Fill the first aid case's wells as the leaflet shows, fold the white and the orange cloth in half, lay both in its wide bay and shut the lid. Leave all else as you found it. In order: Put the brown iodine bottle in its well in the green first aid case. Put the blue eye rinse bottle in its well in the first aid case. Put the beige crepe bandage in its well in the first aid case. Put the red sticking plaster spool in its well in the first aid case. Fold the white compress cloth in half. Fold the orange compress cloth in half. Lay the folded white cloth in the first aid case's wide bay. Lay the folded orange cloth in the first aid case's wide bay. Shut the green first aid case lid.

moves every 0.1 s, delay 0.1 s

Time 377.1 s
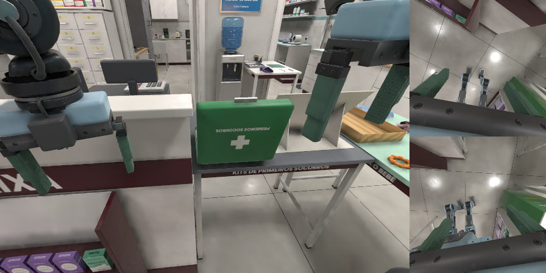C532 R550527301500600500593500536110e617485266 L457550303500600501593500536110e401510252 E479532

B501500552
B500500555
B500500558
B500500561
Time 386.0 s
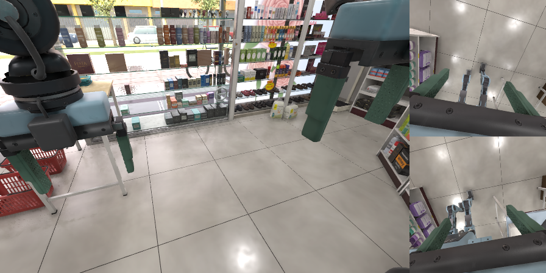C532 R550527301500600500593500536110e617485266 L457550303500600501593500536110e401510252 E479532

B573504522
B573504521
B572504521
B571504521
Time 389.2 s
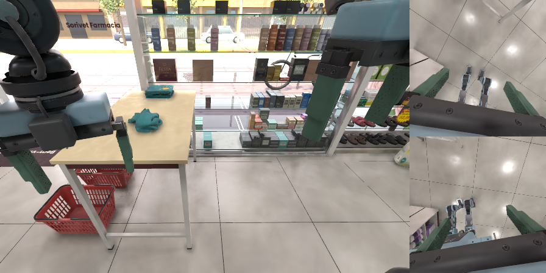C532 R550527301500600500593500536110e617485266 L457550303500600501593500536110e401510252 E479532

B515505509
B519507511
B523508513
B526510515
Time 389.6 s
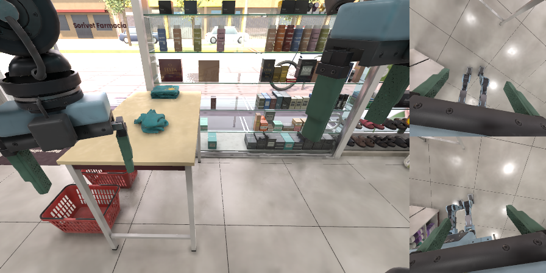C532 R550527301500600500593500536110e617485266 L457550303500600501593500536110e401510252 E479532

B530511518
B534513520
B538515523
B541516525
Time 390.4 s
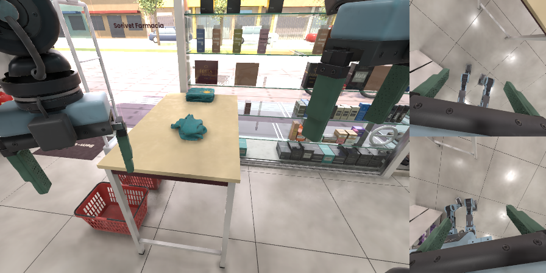C532 R550527301500600500593500536110e617485266 L457550303500600501593500536110e401510252 E479532

B555522534
B557523535
B560524536
B562524537
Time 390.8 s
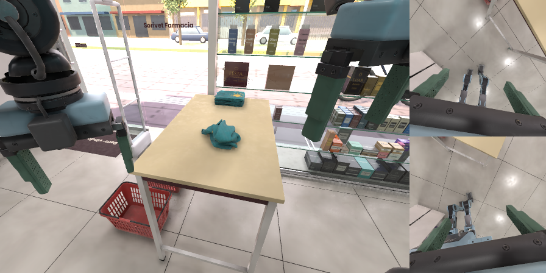C532 R550527301500600500593500536110e617485266 L457550303500600501593500536110e401510252 E479532

B563525539
B565526540
B566527540
B567527540
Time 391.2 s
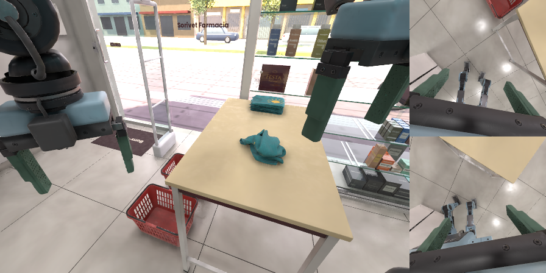C532 R550527301500600500593500536110e617485266 L457550303500600501593500536110e401510252 E479532

B568527541
B569528542
B569528542
B568528541
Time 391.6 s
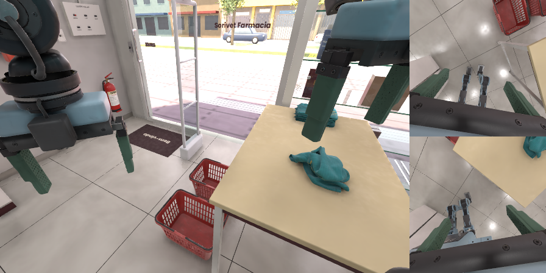C532 R550527301500600500593500536110e617485266 L457550303500600501593500536110e401510252 E479532

B568527541
B568527541
B567527540
B566527540
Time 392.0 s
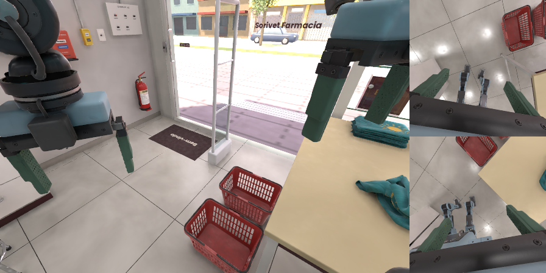C532 R550527301500600500593500536110e617485266 L457550303500600501593500536110e401510252 E479532

B565526539
B563525538
B561524537
B559524536
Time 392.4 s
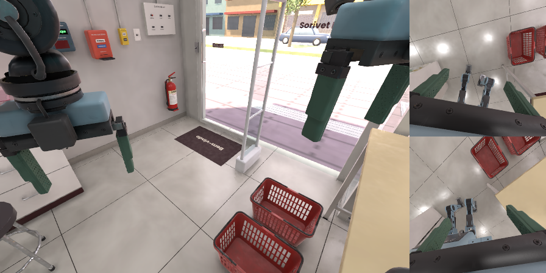C532 R550527301500600500593500536110e617485266 L457550303500600501593500536110e402510252 E479532

B557523535
B555522533
B552520532
B549519530
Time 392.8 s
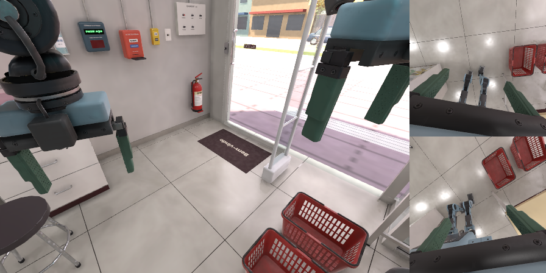C532 R550527301500600500593500536110e617485266 L457550303500600501593500536110e402510252 E479532

B547518528
B544517526
B540516524
B536514522
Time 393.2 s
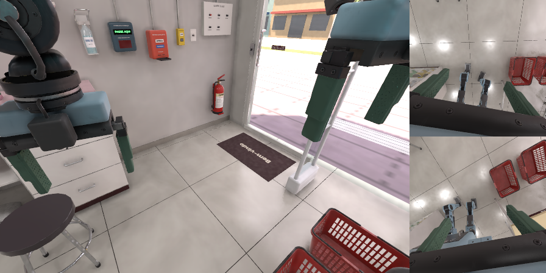C532 R550527301500600500593500536110e617485266 L457550303500600501593500536110e402510252 E479532

B533512520
B529511517
B525509515
B521508512
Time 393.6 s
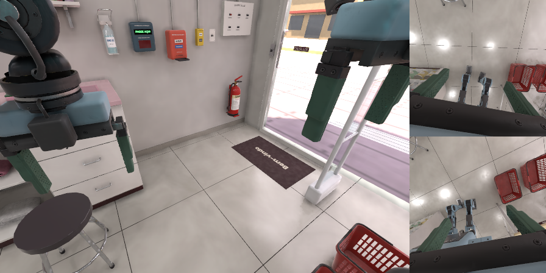C532 R550527301500600500593500536110e617485266 L457550303500600501593500536110e402510252 E479532

B517506510
B513505508
B509503506
hold
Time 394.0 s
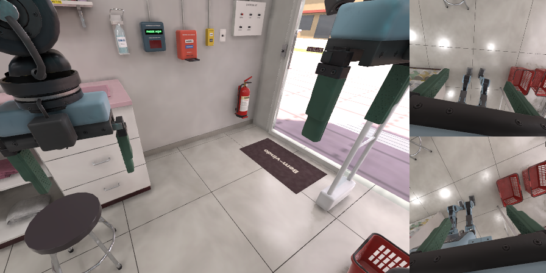C532 R550527301500600500593500536110e616485267 L457550303500600501593500536110e401510252 E479532

hold
hold
hold
hold
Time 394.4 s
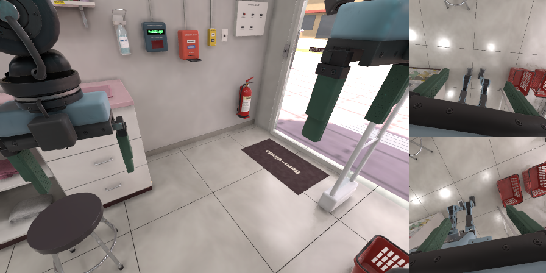C532 R550527301500600500593500536110e617485266 L457550303500600501593500536110e401510252 E479532

hold
hold
hold
B501500501
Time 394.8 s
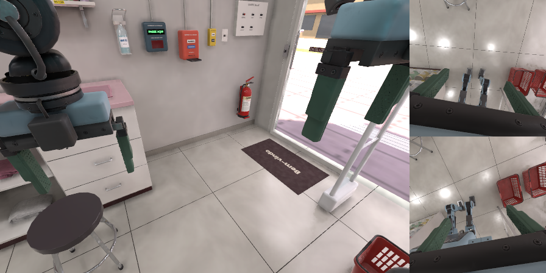C532 R550527301500600500593500536110e617485266 L457550303500600501593500536110e402510252 E479532

B505502505
B510504510
B516506516
B522508521
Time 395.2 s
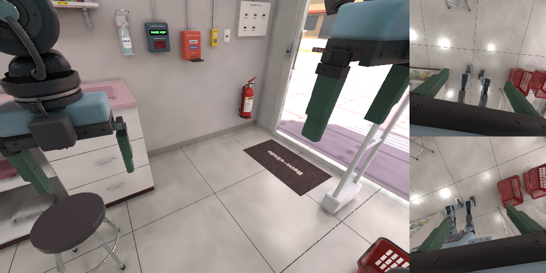C532 R550527301500600500593500536110e616485266 L457550303500600501593500536110e401510252 E479532

B527510526
B532512531
B537514536
B541516540
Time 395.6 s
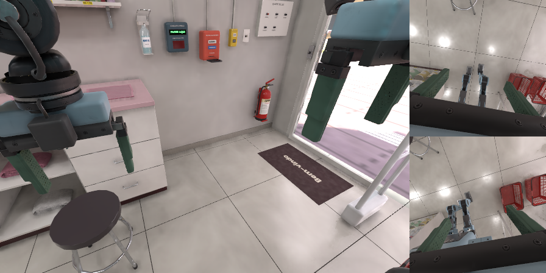C532 R550527301500600500593500536110e617485266 L457550303500600501593500536110e401510252 E479532

B545517545
B548519548
B552521552
B555523555
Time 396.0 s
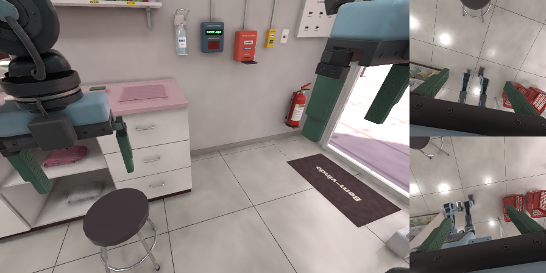C532 R550527301500600500593500536110e617485266 L457550303500600501593500536110e401510252 E479532

B559524558
B561525560
B563526563
B564526565
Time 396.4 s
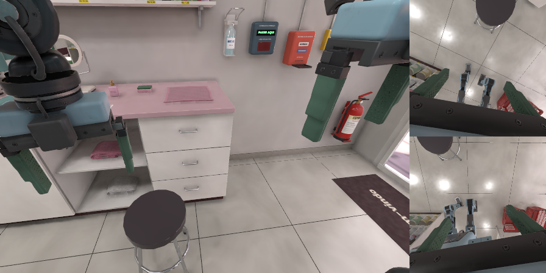C532 R550527301500600500593500536110e617485266 L457550303500600501593500536110e401510252 E479532

B565527565
B566528566
B567528567
B567527567
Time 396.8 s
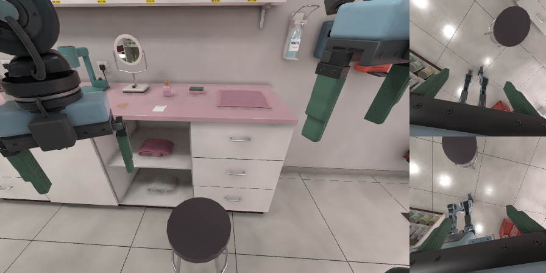C532 R550527301500600500593500536110e616485266 L457550303500600501593500536110e401510252 E479532

B567527566
B566527565
B564527564
B562526562
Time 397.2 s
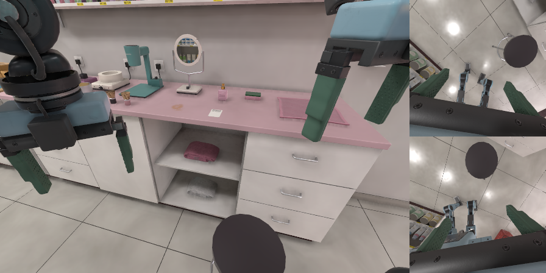C532 R550527301500600500593500536110e617485266 L457550303500600501593500536110e401510252 E479532

B560525560
B557523557
B555522555
B551520551
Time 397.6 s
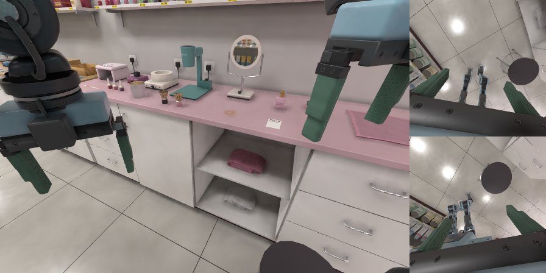C532 R550527301500600500593500536110e617485266 L457550303500600501593500536110e402510252 E479532

B548519547
B544517543
B539515539
B534513535
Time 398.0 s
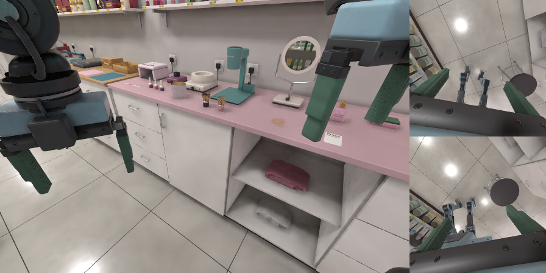C532 R550527301500600500593500536110e617485266 L457550303500600501593500536110e402510252 E479532

B530512530
B526510525
B520507519
B515505514
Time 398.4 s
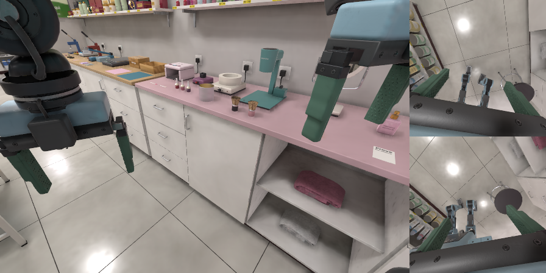C532 R550527301500600500593500536110e617485266 L457550303500600501593500536110e402510252 E479532

B509503509
B504501504
B502500501
B505501501
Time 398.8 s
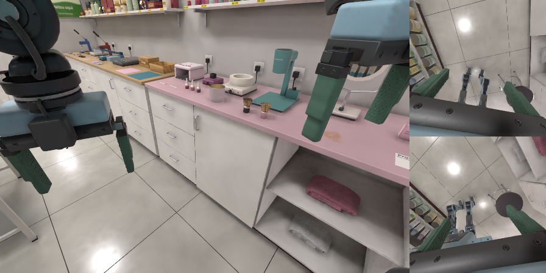C532 R550527301500600500593500536110e617485266 L457550303500600501593500536110e402510252 E479532

B510501502
B515502502
B519502503
B523503504
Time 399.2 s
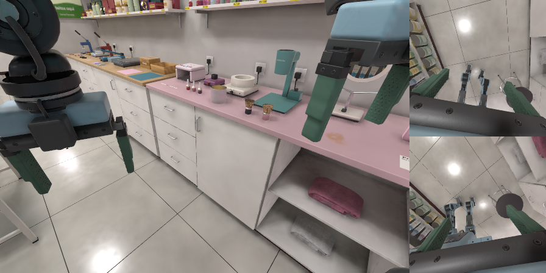C532 R550527301500600500593500536110e617485266 L457550303500600501593500536110e401510252 E479532

B527503505
B531504505
B535504506
B539505507
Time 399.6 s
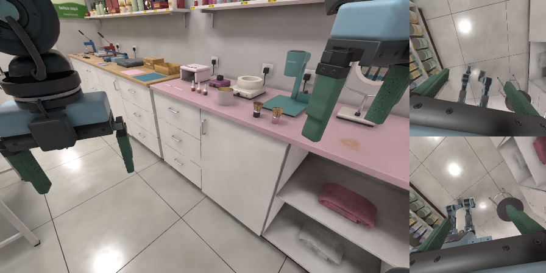C532 R550527301500600500593500536110e616485268 L457550303500600501593500536110e400510254 E479532

B542505507
B546505507
B549506508
B552507509
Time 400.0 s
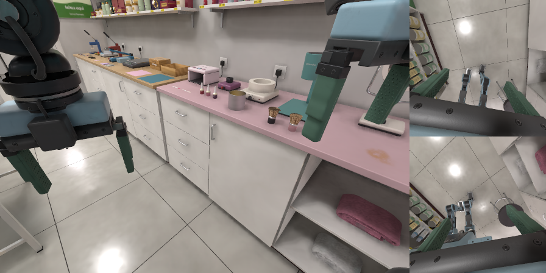C532 R550527301500600500593500536110e617485266 L457550303500600501593500536110e401510252 E479532

B555507510
B557507510
B560507510
B563508511
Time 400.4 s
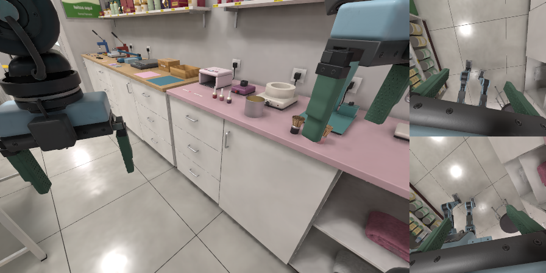C532 R550527301500600500593500536110e617485266 L457550303500600501593500536110e402510252 E479532

B565508511
B567508511
B569509512
B570509512
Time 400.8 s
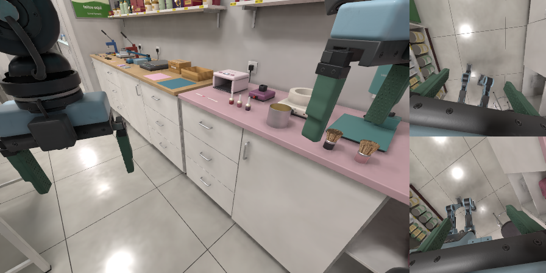C532 R550527301500600500593500536110e617485266 L457550303500600501593500536110e402510252 E479532

B571509512
B572509512
B573509513
B573509513
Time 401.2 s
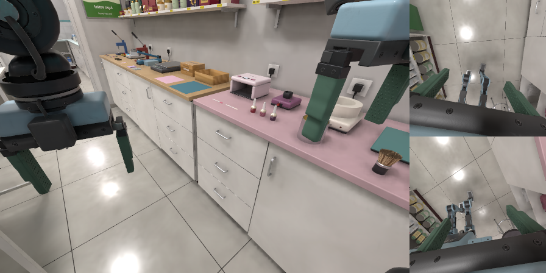C532 R550527301500600500593500536110e617485266 L457550303500600501593500536110e401510252 E479532

B574509513
B573509512
B573509512
B573510513
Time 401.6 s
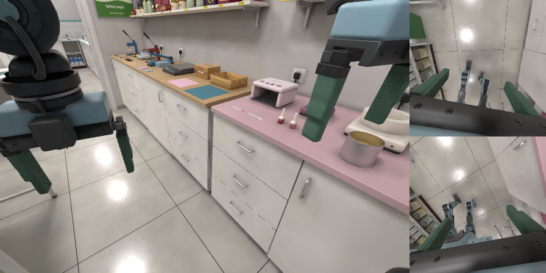C532 R550527301500600500593500536110e617485266 L457550303500600501593500536110e402510252 E479532

B572510513
B571509512
B570508511
B568508511
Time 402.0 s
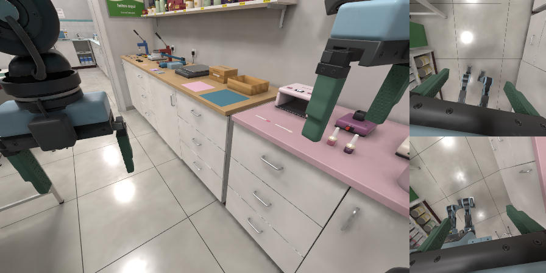C532 R550527301500600500593500536110e617485266 L457550303500600501593500536110e402510252 E479532

B566508512
B565508512
B563508511
B560508510
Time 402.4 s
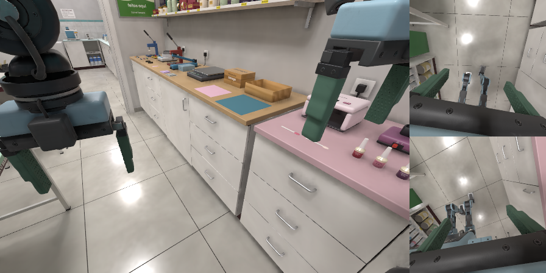C532 R550527301500600500593500536110e617485266 L457550303500600501593500536110e402510252 E479532

B557507509
B554506509
B551506509
B548506509
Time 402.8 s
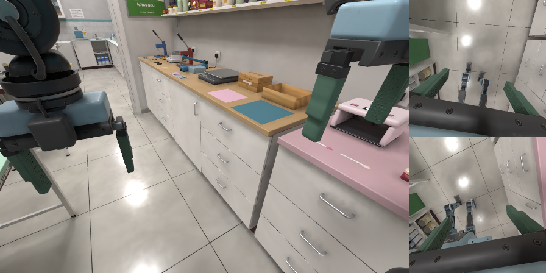C532 R550527301500600500593500536110e617485266 L457550303500600501593500536110e402510252 E479532

B545506508
B541505507
B538504506
B534504506
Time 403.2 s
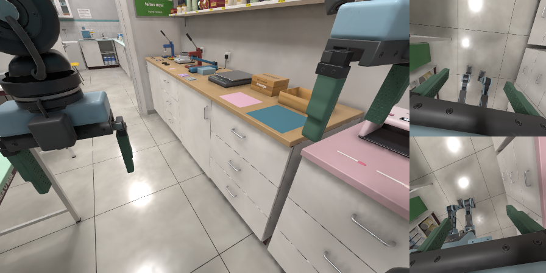C532 R550527301500600500593500536110e617485266 L457550303500600501593500536110e402510252 E479532

B530504505
B526503504
B522503504
B518502503
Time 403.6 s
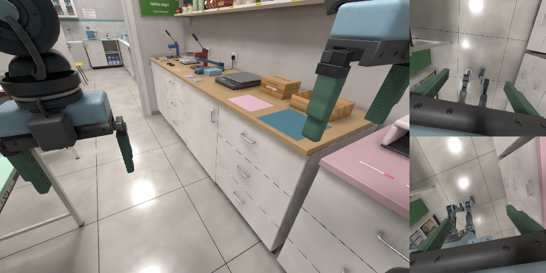C532 R550527301500600500593500536110e617485266 L457550303500600501593500536110e402510252 E479532

B514501502
B509501502
B505501501
hold
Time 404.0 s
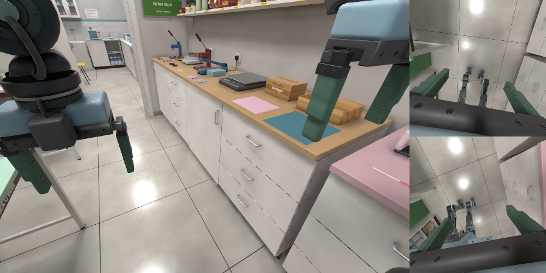C532 R550527301500600500593500536110e617485266 L457550303500600500593500536110e402510252 E479532

B503500500
B507500501
B511500501
B515500501
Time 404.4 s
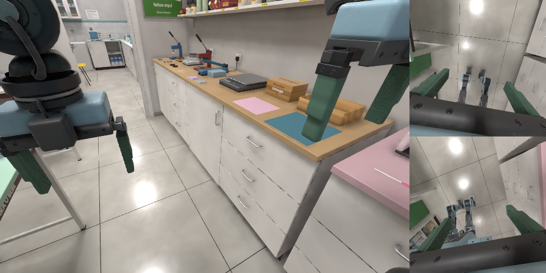C532 R550527301500600500593500536110e617485267 L457550303500600501593500536110e401510253 E479532

B519500501
B523500501
B526501502
B530501502
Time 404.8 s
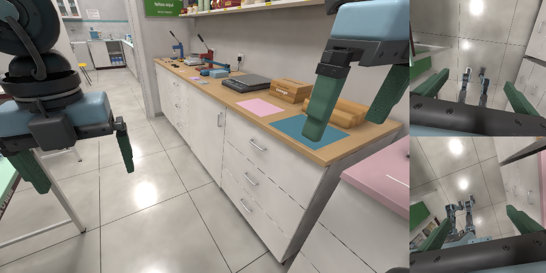C532 R550527301500600500593500536110e617485266 L457550303500600501593500536110e401510252 E479532

B533500502
B536500502
B540501503
B543501503
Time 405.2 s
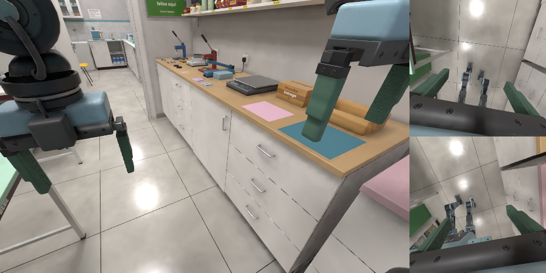C532 R550527301500600500593500536110e617485266 L457550303500600501593500536110e401510252 E479532

B546500503
B549500503
B552501504
B555501504
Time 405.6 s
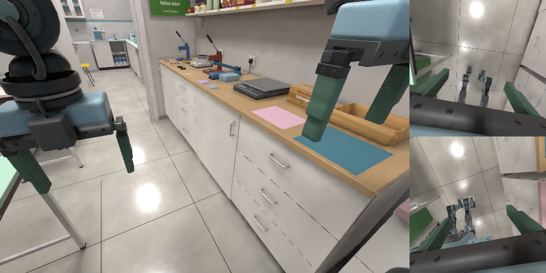C532 R550527301500600500593500536110e617485266 L457550303500600501593500536110e401510252 E479532

B558501504
B560501504
B562501504
B564501504
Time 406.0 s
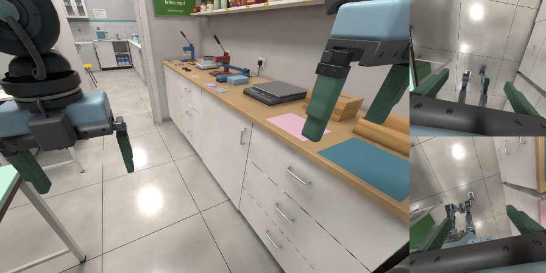C532 R550527301500600500593500536110e617485266 L457550303500600501593500536110e402510252 E479532

B566501505
B568501505
B569501505
B570501504
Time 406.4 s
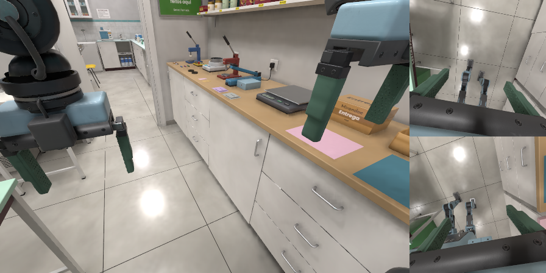C532 R550527301500600500593500536110e617485266 L457550303500600501593500536110e402510252 E479532

B572501505
B573501505
B573501505
B574501505
